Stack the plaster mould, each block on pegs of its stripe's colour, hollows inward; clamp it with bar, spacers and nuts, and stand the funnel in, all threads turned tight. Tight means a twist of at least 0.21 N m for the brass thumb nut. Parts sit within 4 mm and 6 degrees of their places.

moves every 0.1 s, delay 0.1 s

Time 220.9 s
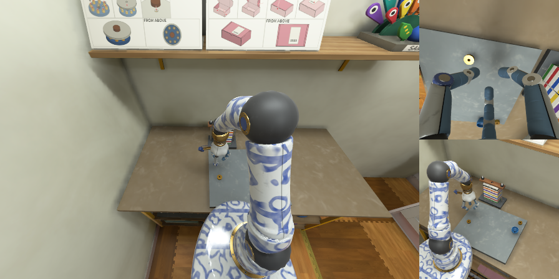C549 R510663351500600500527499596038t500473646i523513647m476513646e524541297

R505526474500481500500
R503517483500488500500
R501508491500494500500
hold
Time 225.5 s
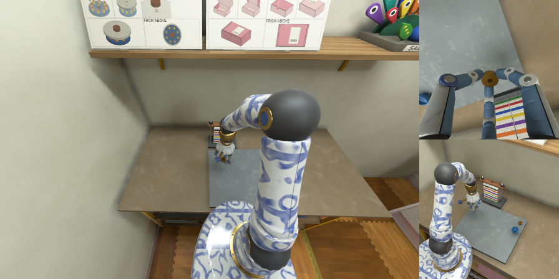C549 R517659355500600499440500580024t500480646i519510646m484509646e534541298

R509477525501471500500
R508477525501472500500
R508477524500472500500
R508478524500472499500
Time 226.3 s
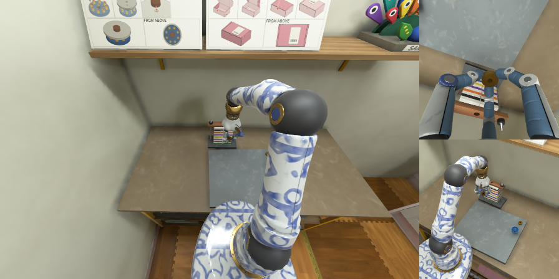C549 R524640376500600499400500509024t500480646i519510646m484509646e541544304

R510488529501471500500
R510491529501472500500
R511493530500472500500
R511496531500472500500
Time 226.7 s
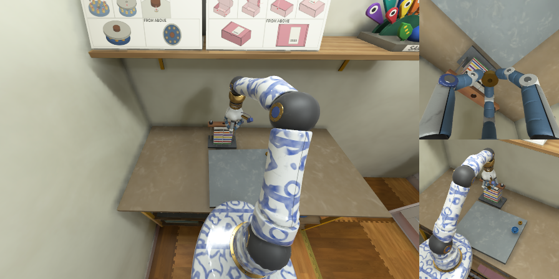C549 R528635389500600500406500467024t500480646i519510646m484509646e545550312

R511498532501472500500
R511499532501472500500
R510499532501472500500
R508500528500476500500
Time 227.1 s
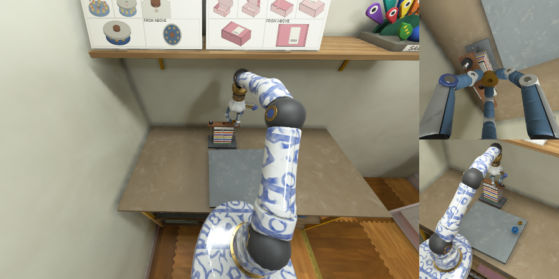C549 R533634402500600499427499431024t500480646i519510646m484509646e547561323

R507500521501482499500
R504500511501491499500
R501499503501497500500
hold
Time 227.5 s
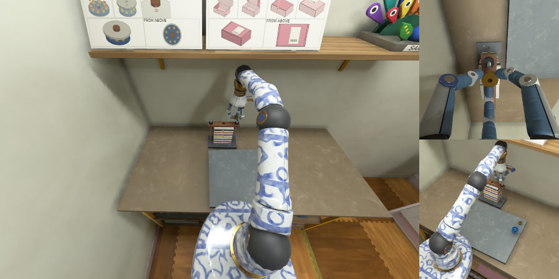C549 R536634411500600500448500415024t500480646i519510646m484509646e546572330

hold
R504502500500500500500
R508505500500499500500
R508506500
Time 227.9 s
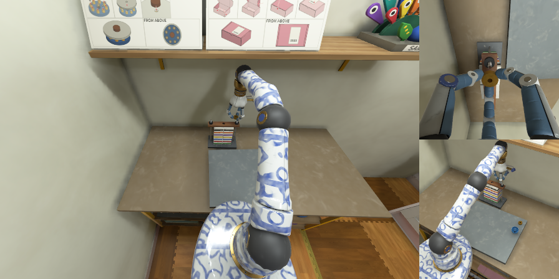C549 R537635411500600500449500414024t500480646i519510646m484509646e548572330

R505506500500499500500
R503506500
R501506500
R500505500
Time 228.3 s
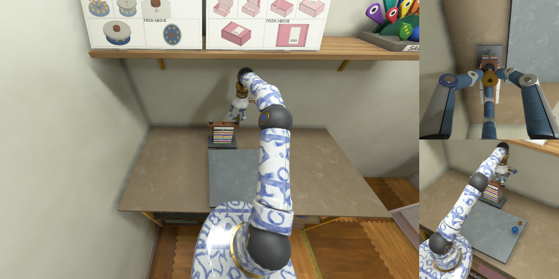C549 R539637411500600500450500414024t500480646i519510646m484509646e549572330

R500503499
R500502500
R500500500
hold
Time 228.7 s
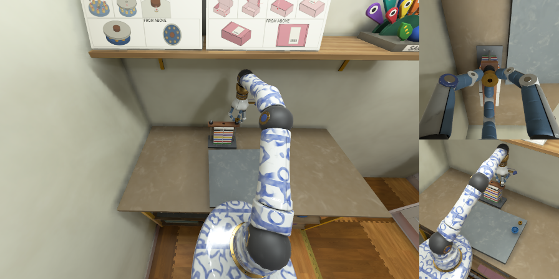C549 R539639411500600500450500414024t500480646i519510646m484509646e549572331

Rt500508496i490495496
hold
R500502500
R500505500
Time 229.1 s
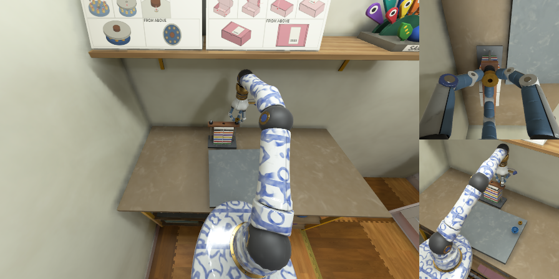C549 R539639411500600500450500414024t500481645i519511646m484509646e549572330

R500506500
R500505500
hold
hold
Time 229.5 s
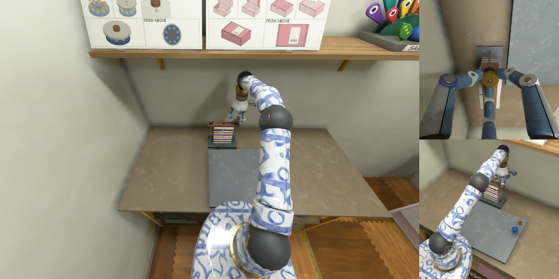C549 R539641411500600500450500414024t500481645i519511646m484509646e549572331

R500502500500517500500t500510496i487492494m513495494
R500501499500535500500i486492493m514494493
R499501499500546500500
R499501500500553500500t500511495
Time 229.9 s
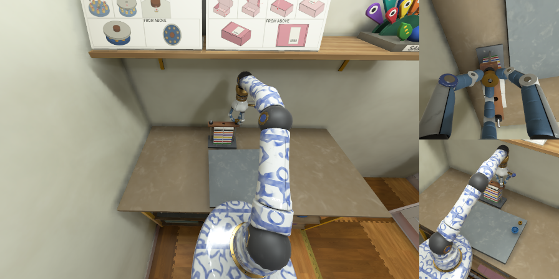C549 R539641411500600500431500428023t500481646i519510646m485510646e548572331

R499501500500556500500
R499501499500556500500
R499501499500556501500
R498501500500556501500
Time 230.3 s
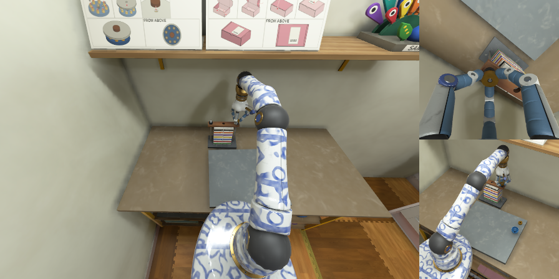C549 R539641411501600500400501498023t500480646i519510646m485509645e545571330

R498501500500556500500
R498501500500556500500
R498501500501556500500
R497501500501556501500i486495494m512494494
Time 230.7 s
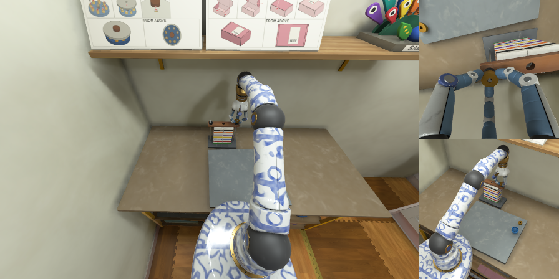C549 R539641411500600500430501571023t500480646i519510646m485509645e542571330

R497501501500555501500
R497501501500556501500
R497501501500556500500
R498501501501557500500
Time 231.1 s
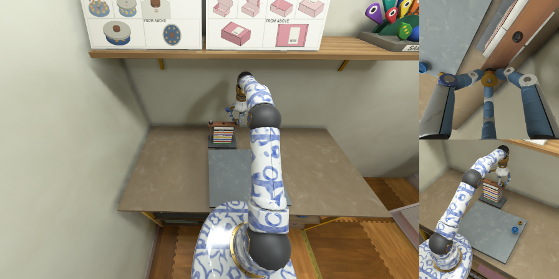C549 R539641411500600500503500600023t500480646i518510646m483508646e539570330

R498501502501556500500i488493495m515495493
R498501502501556501500
R498501502500556501500
R499501502500556500500
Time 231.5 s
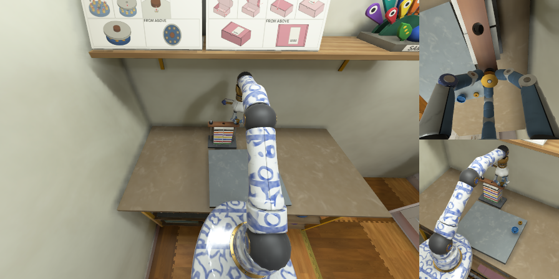C549 R539641411500600500575500566023t500481645i517511646m483509646e535570330

R499501502500556500500
R499501502501556500500
R499501502501556500500
R500501501501556500500
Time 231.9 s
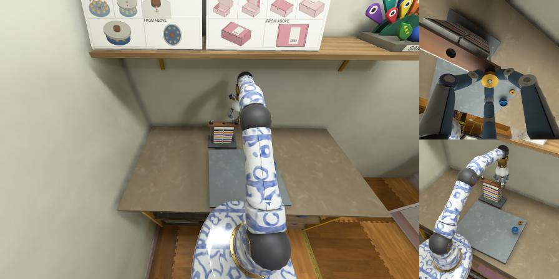C549 R539641411500600500600500491023t500481645i517511646m483510646e532571331

R500501501500556500500
R500501501500555500500t500507497i490494495m511495495
R500501501500551500500t500503499i496498499m504498499
R500501500500543500500t500499500i499500500m499500500
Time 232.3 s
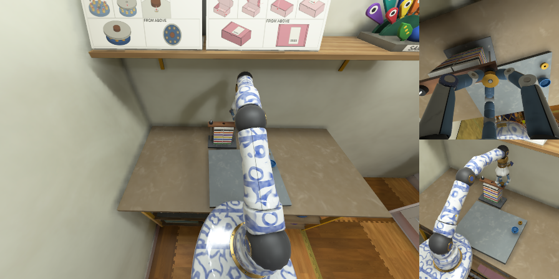C549 R539641411500600500554500416024t500481645i518511647m484511646e528572331

R500501500500525500500t500499500i500501500m498500500
R500501500500509500500t500498500i501501500m498501500
Rt500498500i501501500m498501500
R500500500t500497500i502502500m497502500
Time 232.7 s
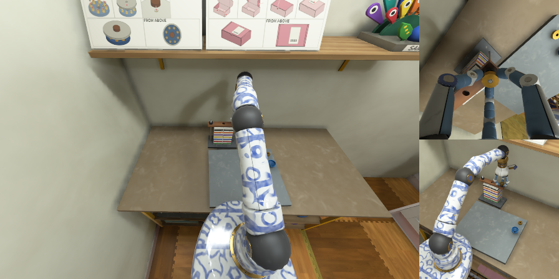C549 R539642411500600499525499403028t500479646i520512647m482511646e527572331

Ri502502499
R500500500501499500500m498501500
R500500500500486500500t500498500m498501500
R500499500500470500500i501500500
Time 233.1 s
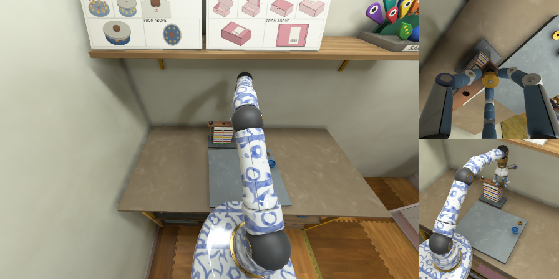C549 R539642411500600500528500404033t500476646i522514646m479513646e527572331

R501500500500457500500t500498501
R500500499500449500500
R500500499500446500500m499500501
R500499500500446500500
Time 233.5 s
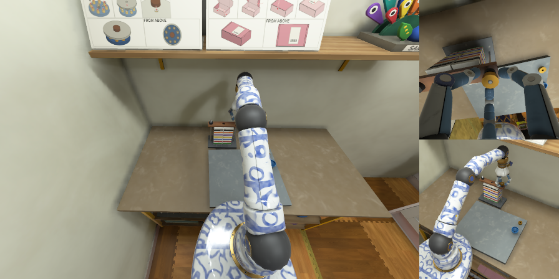C549 R539642411500600500586500449036t500474647i523514646m478513646e530571330

R501499501500445500500m499500500
R501499500500444500500
R500500500500444500500
R500500500500445500500
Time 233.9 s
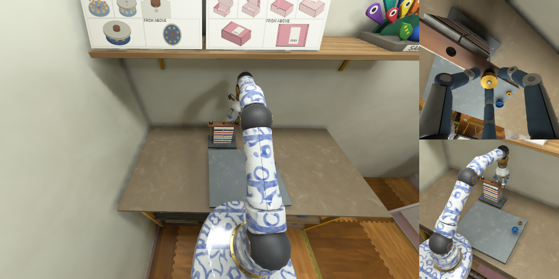C549 R539642411500600500599500517037t500474647i523514646m477513646e533570330

R500500500499445499500
R500499500499446499500
R500500500500446500500
R501500499500446500500
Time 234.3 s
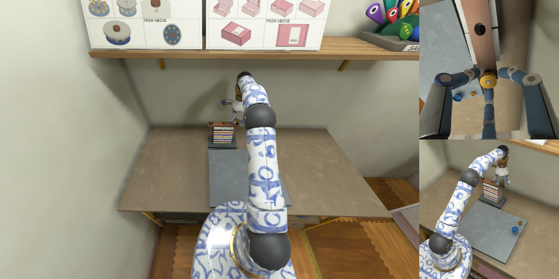C549 R539641411500600500547500588037t500474647i523514646m477513646e537570330

R501500499500445500500
R500499500499445500500
R500499500499445500500
R500500500500445500500
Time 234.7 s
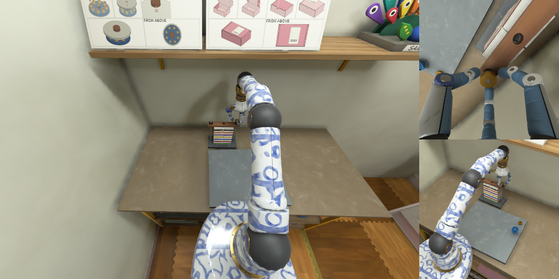C549 R539641411500600500479500598037t500474647i523514646m477513646e539570330

R500500500500446500500
R500500500500445499500
R500500500500446499500
R500500499500446500500
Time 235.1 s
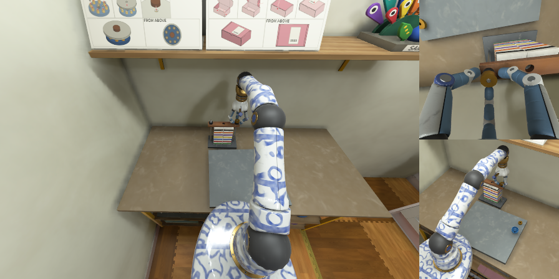C549 R539641411500600500410500543037t500474647i523514646m477513646e543570330

R500500499499445500500
R500499500499444500500
R500499500500445500500
R501500500500445500500
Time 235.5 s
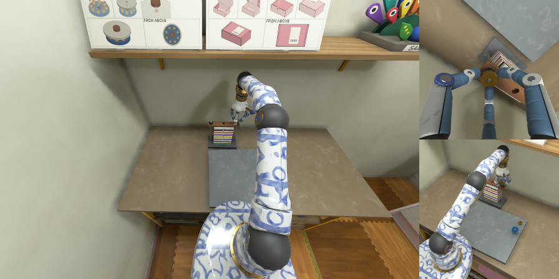C549 R539641411500600500403500475037t500474647i523514646m477513646e546571330

R501500500500446500500
R500500500500446500500t500502500i499499500m501499500
R500500499500450500500t500505500i495496500m506497500
R500499500500456500500t500505500i492495500m509495500
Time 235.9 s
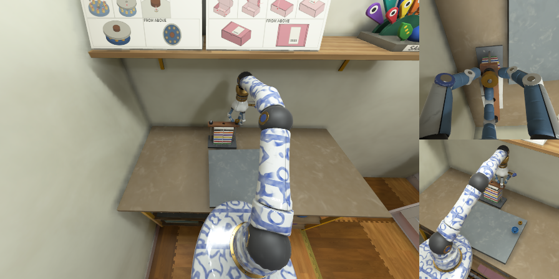C549 R539641411500600500450500413035t500475647i522513646m477513646e549572331

R500499500500471500500t500505500i496498500m504498500
R500500500t500505500m499500500
Rt500502499i496497498m504498498
R500500500500500500500t500506497i491494495m511495495
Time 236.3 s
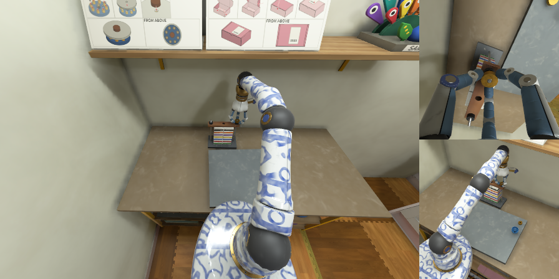C549 R539641411500600500482500402026t500480647i518511647m481510647e550573331

Rt500510494i485490492m517491492
R500500500500501500500t500511495
R501500500500514500500
R501499500500531500500m515493493
R500499500500544500500
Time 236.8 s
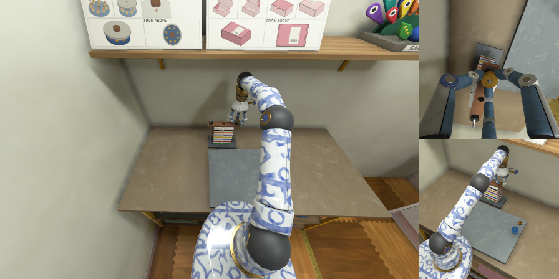C549 R539641411500600500469500405023t500481646i518510646m483509646e550573331

R500499500501552500500
R500499500501555500500
R501499499500556500500
R500499500500557500500i484493492
